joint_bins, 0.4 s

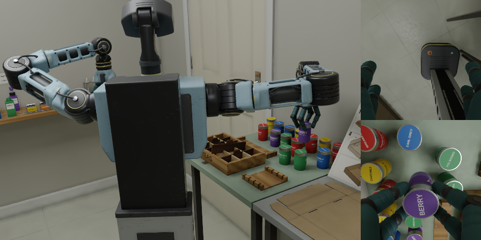R joints 65 103 -65 98 -84 89 56, 346 -554 158, 0 2 -100, -50 87 2, 27, tips 19 -21 130, 19 22 131, -19 22 131, -19 -23 131. L joints 139 63 -111 125 -59 97 -30, 346 221 293, 0 0 -100, 0 -100 0, 112, tips 19 66 131, 19 -66 131, -19 -66 131, -19 66 131. Torso joints 667. Base. Camera -1002 -151 649, 95 6 -31, 5 -100 -7

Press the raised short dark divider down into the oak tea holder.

114 122 111 117 127 97 121 26 128 128 128 128 128 128 128 128 128 128 128 128 128 128 128 128 128 128 128 255 128 128 128 128 128 128 128 128 128 128 128 128 128 128 128 128
